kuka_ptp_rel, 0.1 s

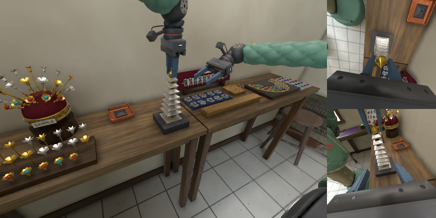R joints -8 106 5 108 -10 70 -90, 616 -457 998, -1 90 -43, 100 1 0, 72. L joints 143 -8 -121 88 -29 67 155, 614 -300 1051, 0 0 -100, 100 -4 0, 35. Torso joints 459. Camera 140 -45 1238, 76 -35 -55, -42 -91 0

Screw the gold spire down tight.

R: PTP_REL {A1 -0.06, A2 0.02, A3 0.03, A4 -0.02, A5 0.02, A6 0.00, A7 -0.02}
L: PTP_REL {A1 0.01, A2 0.05, A3 0.02, A4 -0.10, A5 0.01, A6 0.13, A7 -0.06}
L: GRIP(0.0)
